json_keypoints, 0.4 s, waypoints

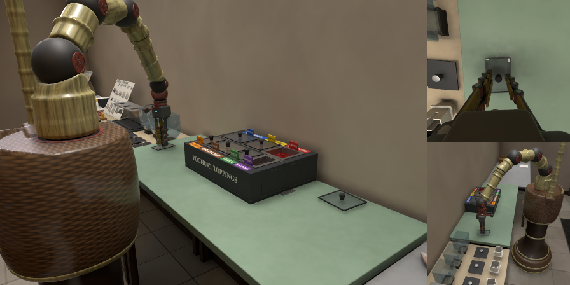R 530 479 38, -1 0 -100, 12 -99 0, 32. Base. Camera -120 -944 491, 53 80 -29, 83 -56 -3
{"arm": {"points": [531.1, 479.4, 157.6, 527.3, 505.0, 37.5, 533.5, 452.9, 37.7]}, "base": [0.0, 0.0, 0.000]}

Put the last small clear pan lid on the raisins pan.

{"arm": {"points": [530.3, 479.0, 152.8, 526.6, 504.6, 32.7, 532.8, 452.5, 32.9]}}
